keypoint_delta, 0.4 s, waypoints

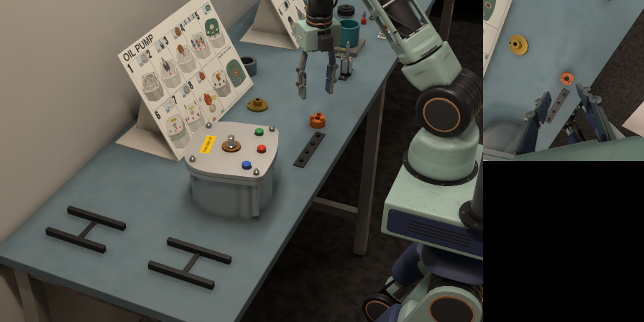R 180 979 1665, 1 100 0, 94 0 34, 62. Base. Camera 1101, -1 59 81, 100 1 0

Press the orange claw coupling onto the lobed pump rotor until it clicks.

R512551513505500492497500511 B500500500
